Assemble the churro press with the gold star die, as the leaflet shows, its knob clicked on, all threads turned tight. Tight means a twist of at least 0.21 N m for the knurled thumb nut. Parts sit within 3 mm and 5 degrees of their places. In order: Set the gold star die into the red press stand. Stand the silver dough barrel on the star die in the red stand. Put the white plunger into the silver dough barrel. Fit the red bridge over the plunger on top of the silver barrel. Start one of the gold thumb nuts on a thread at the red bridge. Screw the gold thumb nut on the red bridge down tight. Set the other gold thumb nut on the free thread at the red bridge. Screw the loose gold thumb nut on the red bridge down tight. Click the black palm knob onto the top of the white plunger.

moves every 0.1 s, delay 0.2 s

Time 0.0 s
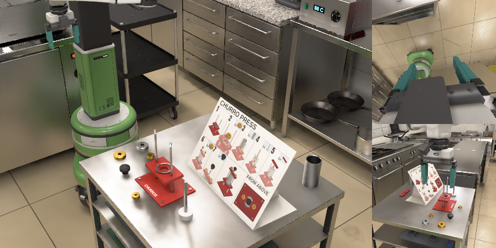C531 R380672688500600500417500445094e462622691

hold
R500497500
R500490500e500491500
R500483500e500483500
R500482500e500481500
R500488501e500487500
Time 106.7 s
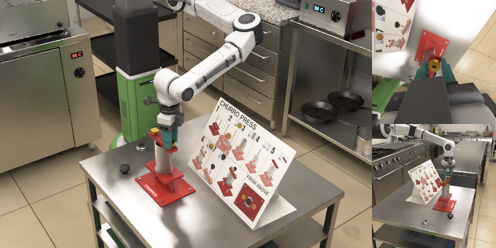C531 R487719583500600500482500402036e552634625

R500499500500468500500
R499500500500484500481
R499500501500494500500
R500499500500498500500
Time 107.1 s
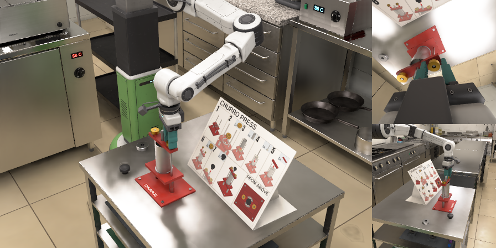C531 R487719582500600500539500408036e552635625

hold
R500500500
hold
hold
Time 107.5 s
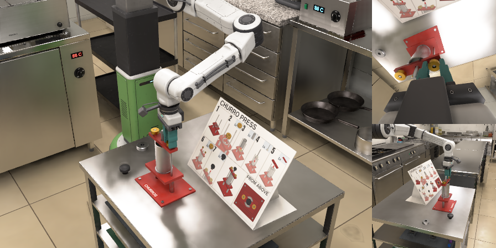C531 R486719583500600500542500409028e552635625

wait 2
R500500500500523500500
R500500500500546500500e499497499
R500500500500556500500
R500500500500557500500e499497499
R500500500500557500500
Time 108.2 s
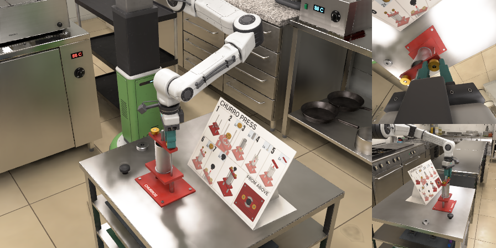C531 R486719583500600500501500400028e552634625

R500500500500557500500e499497499
R500500500500558500500
R500500500500558500500e499497499
R500500500500557500500
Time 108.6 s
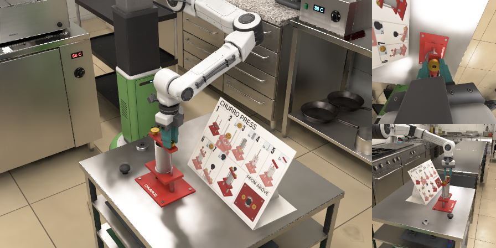C531 R486719583500600500434500425028e552633625

R500500500500557500500e499496499
R500500500500557500500
R500500500500557500500e499497499
R500500500500557500500
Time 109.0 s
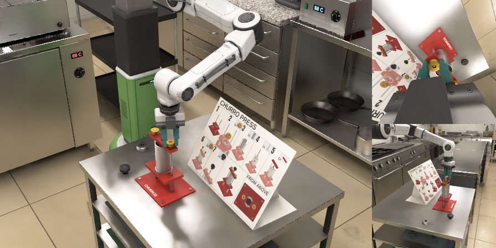C531 R486719583500600500400500509028e552632624

R500500500500558499500e499497499
R500500500500558500500
R500500500500557500500e500498500
R500500500500557500500
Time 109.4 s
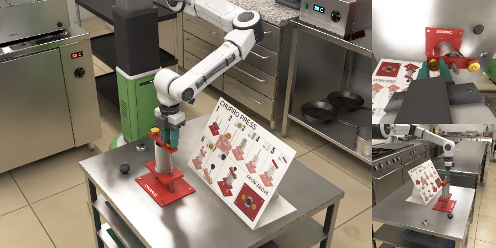C531 R486719583500600500432500573028e552632624

R500500500500558500500e500498500
R500500500500558500500
R500500500500557500500e499497499
R500500500500557500500
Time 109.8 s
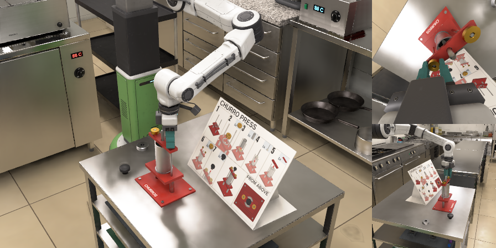C531 R487719583500600500519500598028e552631624

R500500500500557500500e500499500
R500500500500557500500
R500500500500557500500e500498500
R500500500500558500500
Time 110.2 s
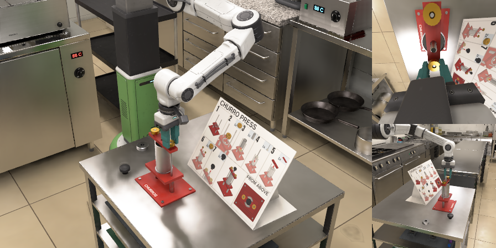C531 R486719583500600500585500552028e551631624

R500500500500558500500e499497499
R500500500500556500500
R500500500500551500510
R500500500500534500508e500499500
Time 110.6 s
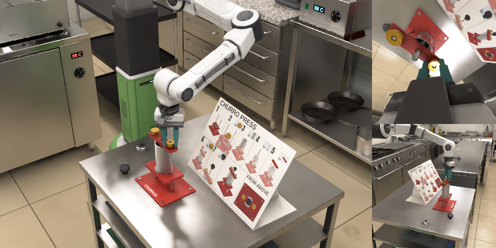C531 R486719583500600500596500472028e551630624

R500500500500515500500
hold
hold
hold
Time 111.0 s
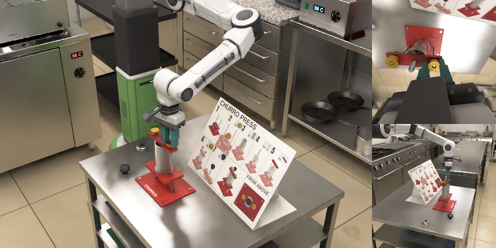C531 R486719583500600500577500436028e551630624

hold
hold
hold
R500499500500477500500
R500500500500454500500e500501500
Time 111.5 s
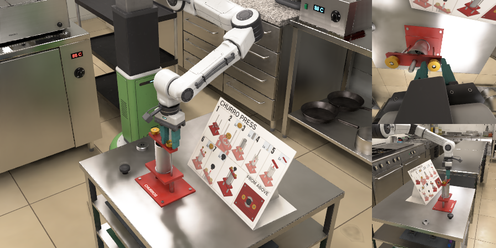C531 R487720583500600500577500436036e551630624

R500500500500444500500
R500499500500443500500e500500500
R500499500500442500500
R500500500500443500500e500500500
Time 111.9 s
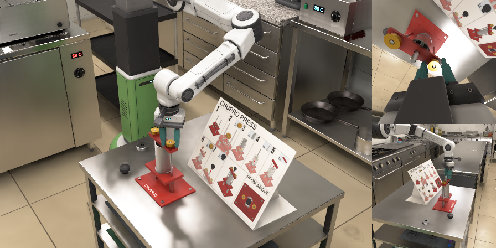C531 R486720583500600500600500504036e551631624

R500500501500443500500
R500499500500443500500e500500500
R500499500500443500500
R500500500500443499500e499498499
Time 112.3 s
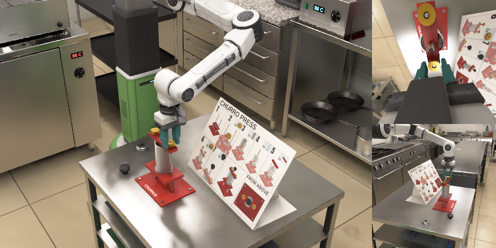C531 R486719583499600500564500577036e552631624

R500500501500442499500
R500500500500442500500e500500500
R500499500500443500500
R500500500500443500500e500500500
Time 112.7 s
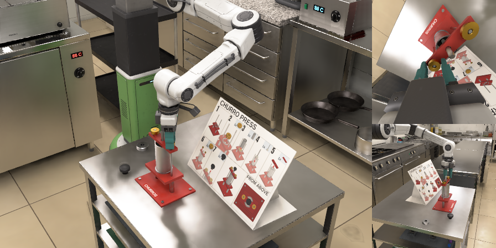C531 R486719583500600500486500599036e552631624

R500500501500443500500
R500500501500443500500e500501500
R500500500500443500500
R500499500500443500500e501502501
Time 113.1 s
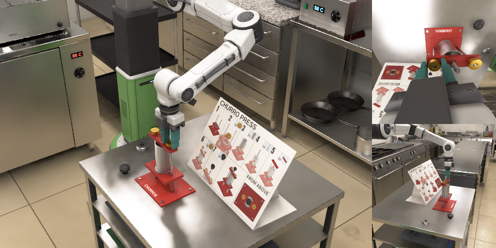C531 R487720583500600500417500556036e552632624

R500499500500442500500
R499500500500442500500e500501500
R499501500500443500500
R500499500500443500500e500500500
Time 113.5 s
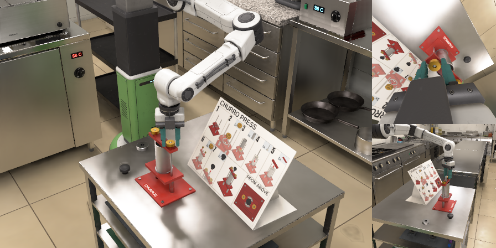C531 R487720583500600500403500476036e552633624

R500499501500443500500
R500500500500443500500e501502501
R500500500500443500500
R500499500500443500500e500501500
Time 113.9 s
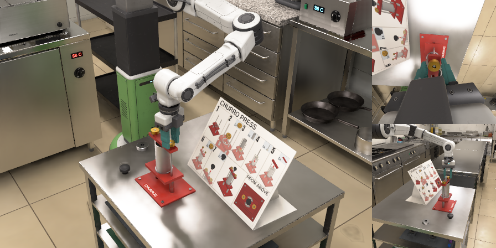C531 R486720583500600500452500412036e552634625

R500500501500446500500
R500500500499452500500
R500500500499468500500e501502501
R499499500500484500481
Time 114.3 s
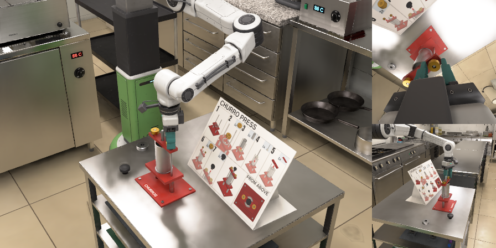C531 R487720583500600500520500402036e552635625

R499499500500494500500
R500500500500498500500
R500500501500499500500
hold
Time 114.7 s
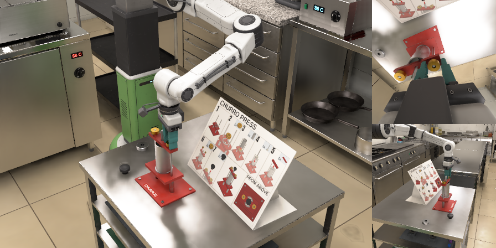C531 R487720582500600500542500409036e553635625

hold
hold
hold
R500499500500523500500e499497499
R500499500500547500500
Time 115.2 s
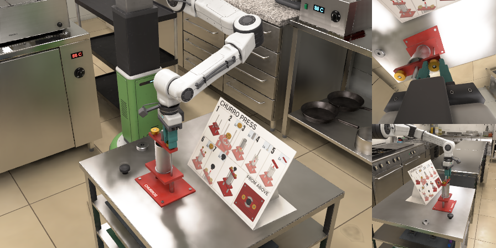C531 R487720583500600500542500409028e553635625

R500500500500557500500e499497499
R500500500500557500500
R500499500500557500500e499497499
R500499500500557500500e499496499
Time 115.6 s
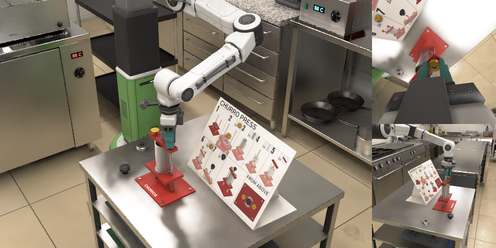C531 R487720583500600500470500405028e552634625

R500499500500557500500
R500499500500557500500e499497499
R500499500500558500500
R500499500500558500500e499496499
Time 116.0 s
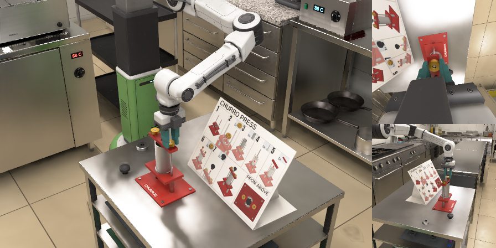C531 R486720583500600500409500458028e552633625

R500499500500557500500
R500499500500557500500e499496499
R500499500500557500500
R500499500500557500500e499497499
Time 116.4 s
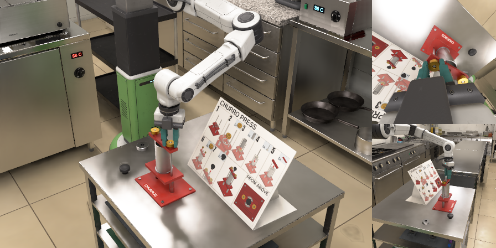C531 R486720583500600500408500539028e552632624

R500500500500557500500
R500500500500558500500e500499500
R500499500500558500500
R500499500500557500500e499496499
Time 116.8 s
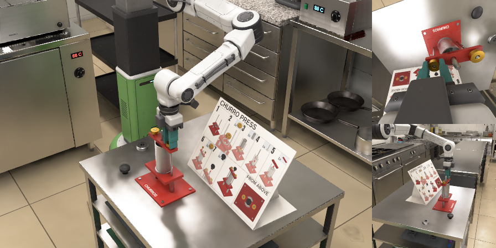C531 R486720583500600500457500590028e552632624

R500499500500557500500
R500499500500557500500e500499500
R500499500500557500500
R500499500500558500500e499496499
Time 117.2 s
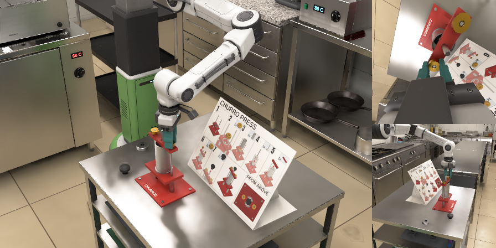C531 R486720583500600500548500588028e551631624

R500499500500558500500
R500499500500557500500e500499500
R500499500500557500500
R500499500500557500500e500499500
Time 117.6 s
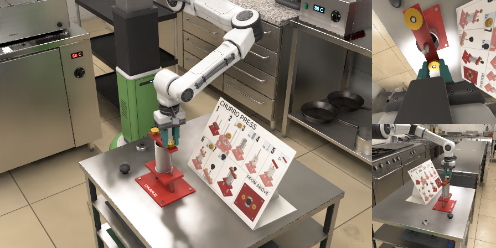C531 R486720583500600500597500524028e551631624

R500500500500556500500e499497499
R500500500500552500510
R500499500500534500508
R500499500500515500500
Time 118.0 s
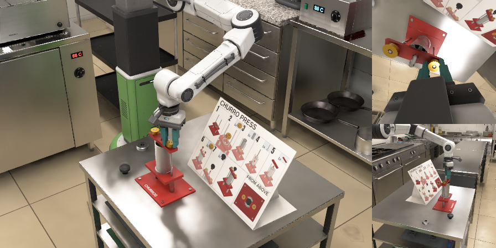C531 R486720583500600500585500447028e551631624

hold
hold
R500500500
hold
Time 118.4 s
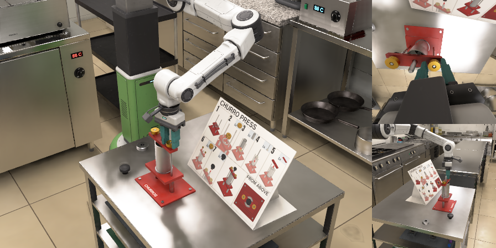C531 R487720583500600500577500436036e551631624

hold
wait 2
R500500500500478500500e500498500
R500499500500456500500
R500499500500446500500e500500500
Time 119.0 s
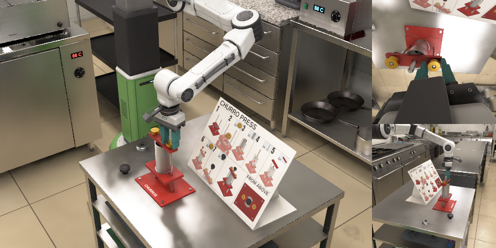C531 R487720583500600500584500445036e551631624

R500500500500445500500
R500500500500445500500e500499500
R500500501500446500500
R500499500500446500500e500500500
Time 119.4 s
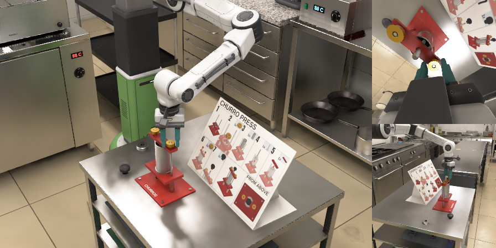C531 R487720583500600500598500521036e551631624

R500500500500445500500
R500499500500445500500e500500500
R500499501500446500500
R500500500500446499500e499498499
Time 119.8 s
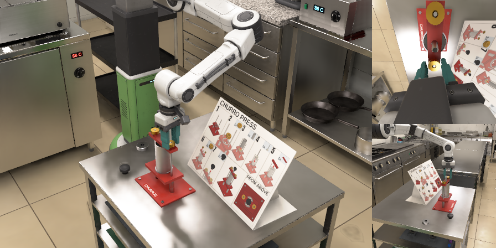C531 R487720582500600500553500585036e552632624

R500500500500445500500
R499499500500445500500e500500500
R500499501500445500500
R500500500500446500500e500500500
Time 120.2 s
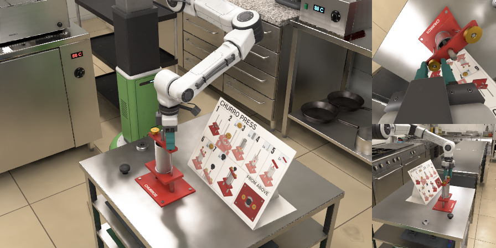C531 R487720583500600500477500597036e552632624

R500500500500446500500
R500500500500445500500e500501500
R500500501500445500500
R500500501500445500500e500501500
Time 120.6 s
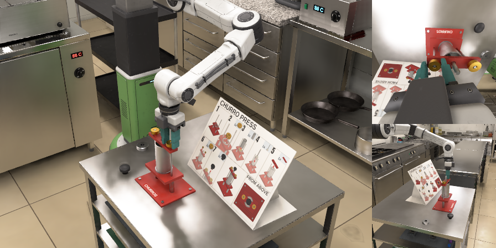C531 R486720582500600500414500552036e552632624

R500500500500446500500
R499499500500446500500e500501500
R500499500500445500500
R500500500500445500500e500500500
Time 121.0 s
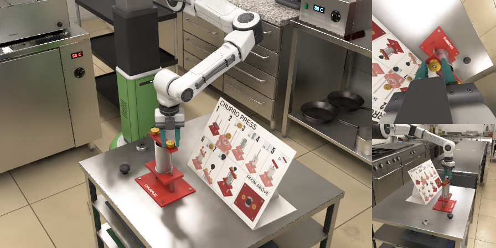C531 R487720583500600500403500475036e552633624

R500500500500445501500
R500499500500446500500e501503501
R500500501500446500500e501503501
R499500500500449500500
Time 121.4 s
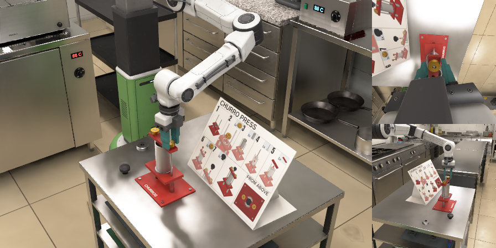C531 R487720583500600500450500413036e552634625

R500500500500455500500e500501500
R500499500500469500500
R500499500500484500481
R500500500500494500500
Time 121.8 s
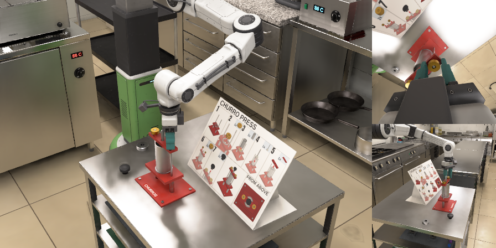C531 R487720582500600500507500400036e552635625

R500500500
hold
R499499501500500500500
hold
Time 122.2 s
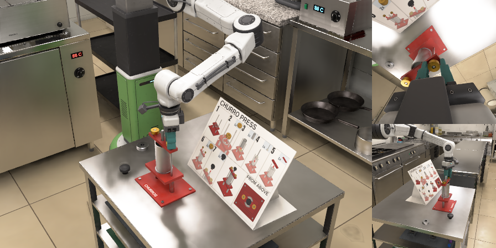C531 R487720583500600500516500401029e552635625

hold
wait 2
R500499500499522500500
R500499500499544500500e499496499
R500499500500554500500
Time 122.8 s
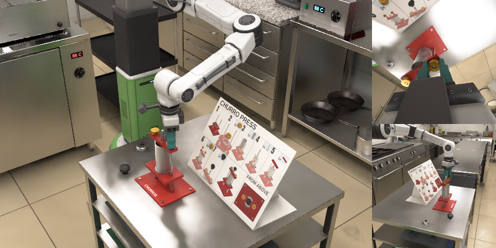C531 R487720583500600500505500400028e552635625

R500499500500554500500e499496499
R500499500500554500500
R500499500500555500500e499497499
R500499500500555500500
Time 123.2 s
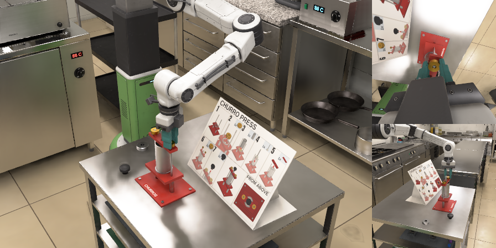C531 R487720583500600500441500419028e552634625

R500499500500555500500e500498500
R500499500500554500500e499495499
R500499500500554500500
R500499500500555500500e499498499
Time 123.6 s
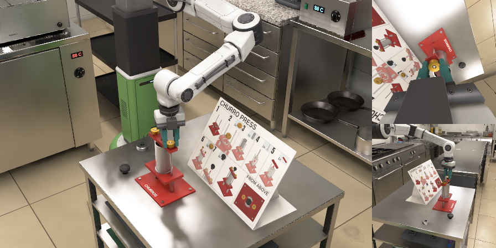C531 R486720583500600500400500496028e552633624

R500499500500555500500
R500499500500555500500e500498500
R500499500500554500500
R500499500500554500500e499496499
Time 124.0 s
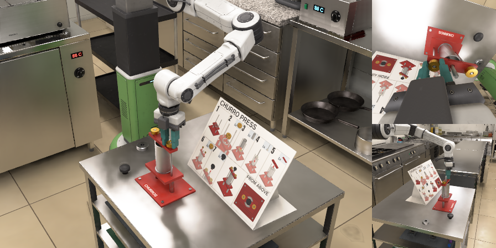C531 R486720583500600500428500569028e552632624

R501499500500555500500
R501499500500555500500e500499500
R501499500500555500500
R500499500500555500500e499496499
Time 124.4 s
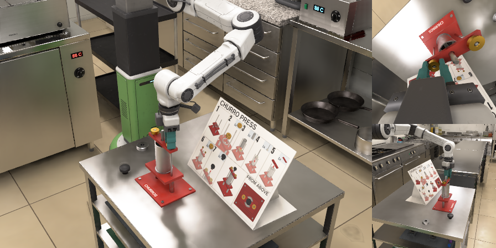C531 R486720583500600500498500600028e552632624

R500499500500554500500
R501499500500554499500
R501499500500555499500e500498500
R501499499500555500500
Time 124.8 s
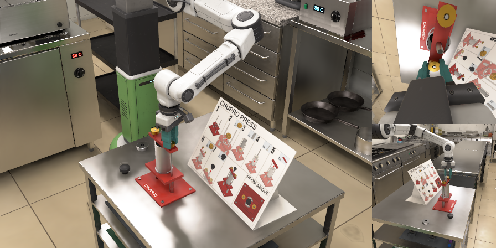C531 R486720583500600500570500571028e552632624

R500499499500555500500e499495499
R500499499500555499500
R500499499499554500500
R500499499499553500500e500498500
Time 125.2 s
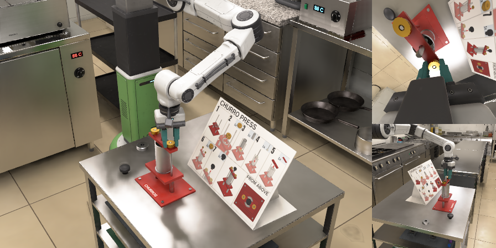C531 R486720583500600500600500509028e551631624

R500499499500549500510
R500499499500533500508
R500499499499514500500
hold
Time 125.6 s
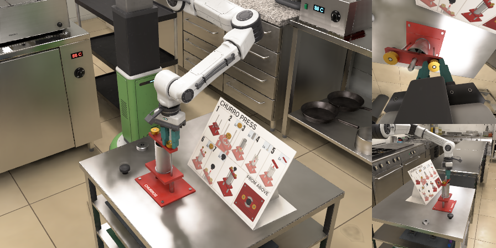C531 R487720583500600501579500439028e551631624

hold
R499500501500500500500
hold
hold
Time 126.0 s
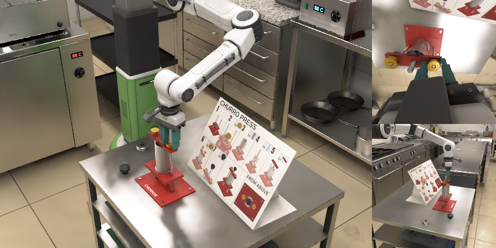C531 R487720582500600500577500436036e551631624

R500500500
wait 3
R500499500500478500500e500498500
R500499500500456500500
R500500500500447500500e500500500
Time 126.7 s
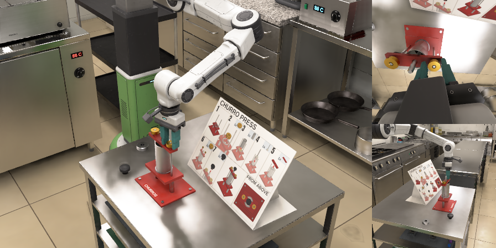C531 R486720583500600500577500436036e551631624

R500500500500446500500
R500499500500446500500e500500500
R500499501500445500500
R500500500500445500500e499498499
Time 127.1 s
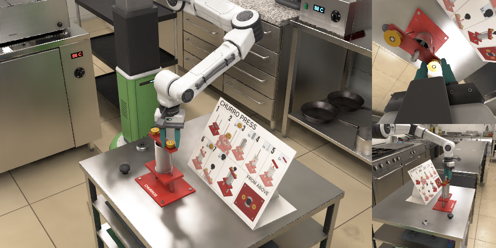C531 R486720582500600500599500511036e551631624

R500500500500446500500
R500499500500446500500
R500499501500446500500e501501501
R500500500500446500500
